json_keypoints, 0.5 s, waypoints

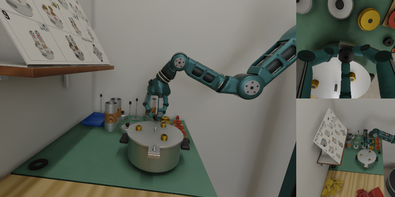R 605 -50 127, 0 0 -100, -95 31 0, 29, tips 0 -23 153, 20 12 153, -19 11 153. Base. Camera 632 569 341, 2 -97 -22, -100 -4 7
{"arm": {"points": [605.2, -49.4, 247.0, 628.4, -57.5, 127.1, 582.3, -42.2, 126.9], "thumb": [0.0, -22.7, 152.6], "index": [20.1, 11.6, 152.9], "middle": [-18.9, 10.9, 152.7]}, "base": [0.0, 0.0, 0.000]}

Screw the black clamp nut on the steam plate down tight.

{"arm": {"points": [605.4, -48.8, 245.8, 616.1, -60.1, 125.8, 594.7, -37.8, 125.7], "thumb": [0.0, -14.7, 149.2], "index": [8.0, 5.0, 146.7], "middle": [-7.6, 4.2, 147.2]}, "base": [0.1, 0.0, 0.000]}
